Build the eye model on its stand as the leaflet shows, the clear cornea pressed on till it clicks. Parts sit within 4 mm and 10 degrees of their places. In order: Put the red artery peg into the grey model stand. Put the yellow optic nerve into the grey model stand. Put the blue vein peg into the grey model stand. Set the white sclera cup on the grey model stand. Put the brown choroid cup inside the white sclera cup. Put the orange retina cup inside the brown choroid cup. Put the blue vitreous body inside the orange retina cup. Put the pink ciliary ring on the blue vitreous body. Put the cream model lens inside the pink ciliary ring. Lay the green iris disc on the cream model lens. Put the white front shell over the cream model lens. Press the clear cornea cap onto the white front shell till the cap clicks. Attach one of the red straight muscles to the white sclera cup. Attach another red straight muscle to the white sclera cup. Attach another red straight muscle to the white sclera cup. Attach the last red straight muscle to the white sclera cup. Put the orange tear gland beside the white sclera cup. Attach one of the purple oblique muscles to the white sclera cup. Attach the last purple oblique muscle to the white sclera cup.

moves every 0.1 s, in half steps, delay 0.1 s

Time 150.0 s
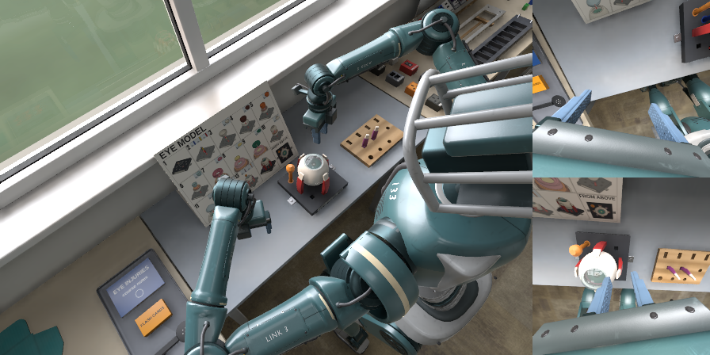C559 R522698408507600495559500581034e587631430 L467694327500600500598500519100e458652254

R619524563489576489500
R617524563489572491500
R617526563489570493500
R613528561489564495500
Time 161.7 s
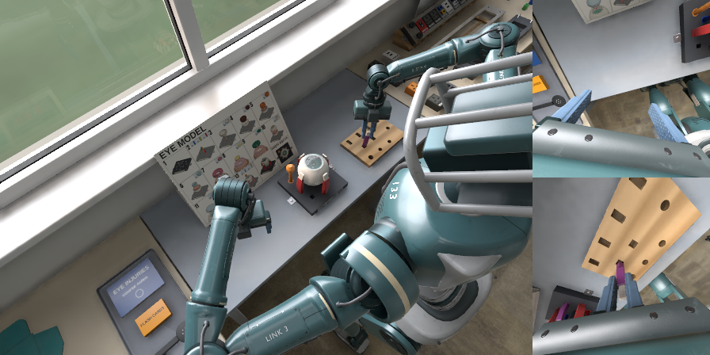C559 R562726427498597474600500494015e634648437 L467694327500600500598500519100e458652254

R473468434498444500500
R468484423500428500500
R468492423500420500500
R471496427498418500500
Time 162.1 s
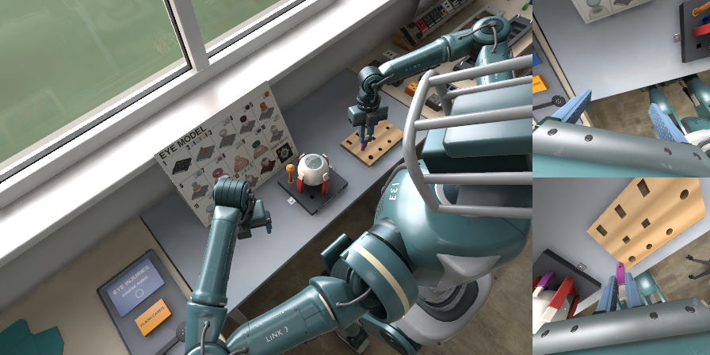C559 R557719415508597475596500529015e625644438 L467694327500600500598500519100e458653254

R471498433498420500500
R472500436498418502500e411490493
R474498440500420502500
R474498442500418502500
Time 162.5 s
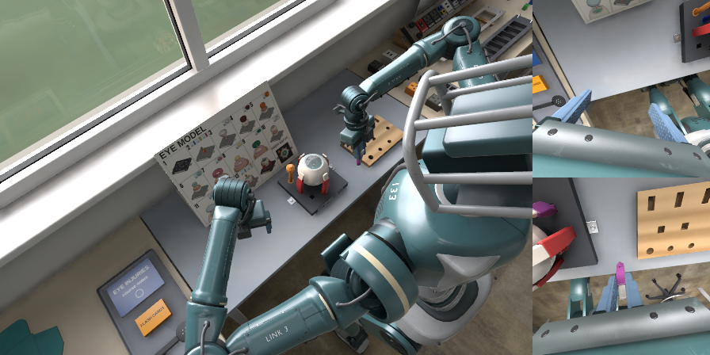C559 R551719401521596484562500578015e606642438 L467694327500600500598500519100e458652254

R472498444498418502500
R469498447498420502500
R467498447500420500500
R465498447500420500500
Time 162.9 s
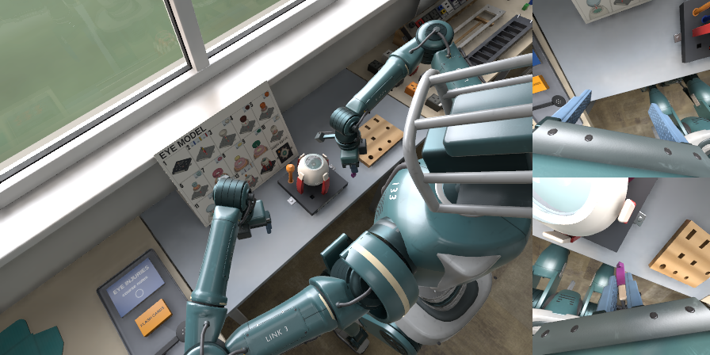C559 R545718389526597498508500600015e588642434 L467694327500600500598500519100e458652254

R461498450500420502500e426496459
R455498450498418502500e429494455
R449498451498418502500
R441498456500420502500
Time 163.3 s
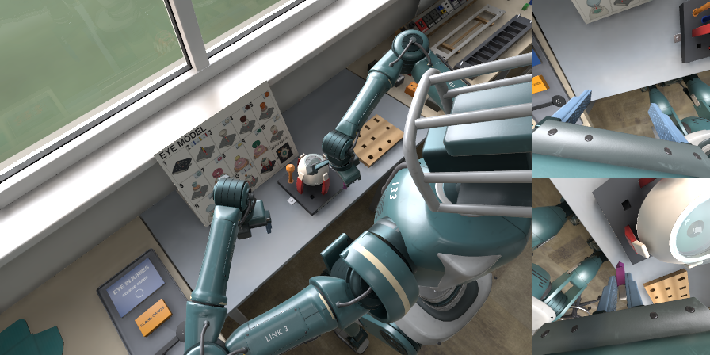C559 R537718378523597513450500587015e571641425 L467694327500600500598500519100e458652254

R432500463500420502500
R423504475500422502500
R421510492498428502500
R435522514498438500500
